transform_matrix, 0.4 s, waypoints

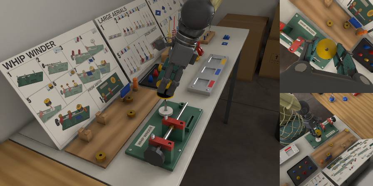R 766 24 137, 33 12 -94, 34 -94 0, 55. Camera 557 653 537, 36 -75 -55, -91 -40 -5
matrix: 0.881 0.342 0.326 0.766 0.320 -0.940 0.119 0.024 0.347 -0.001 -0.938 0.137; gripper: 0.055

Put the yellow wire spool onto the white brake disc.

matrix: 0.883 0.342 0.322 0.763 0.321 -0.940 0.118 0.021 0.343 0.000 -0.939 0.129; gripper: 0.045
